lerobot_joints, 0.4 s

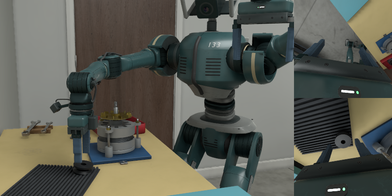R joints 84 6 -89 40 -94 85 90, 620 -97 63, 0 0 -100, -83 -55 0, 72. L joints 141 52 -123 83 -62 104 -154, 455 352 356, 0 0 -100, 0 -100 0, 110. Torso joints 356. Base. Camera 1206 612 381, -77 -61 -17, -62 78 1
{"right_j1.pos": 83.8, "right_j2.pos": 6.4, "right_j3.pos": -89.5, "right_j4.pos": 39.5, "right_j5.pos": -94.0, "right_j6.pos": 85.0, "right_j7.pos": 89.8, "right_grip.pos": 65, "left_j1.pos": 141.3, "left_j2.pos": 51.8, "left_j3.pos": -122.7, "left_j4.pos": 83.1, "left_j5.pos": -61.9, "left_j6.pos": 103.6, "left_j7.pos": -154.2, "left_grip.pos": 100, "t1.pos": 356.1, "forward.pos": 0.0, "left.pos": 0.0, "turn_left.pos": 0.0}

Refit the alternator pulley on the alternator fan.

{"right_j1.pos": 81.5, "right_j2.pos": 5.5, "right_j3.pos": -90.1, "right_j4.pos": 37.7, "right_j5.pos": -94.7, "right_j6.pos": 82.6, "right_j7.pos": 89.0, "right_grip.pos": 66, "left_j1.pos": 141.3, "left_j2.pos": 51.8, "left_j3.pos": -122.7, "left_j4.pos": 83.1, "left_j5.pos": -61.9, "left_j6.pos": 103.6, "left_j7.pos": -154.2, "left_grip.pos": 100, "t1.pos": 356.1, "forward.pos": -0.1, "left.pos": 0.0, "turn_left.pos": 0.0}
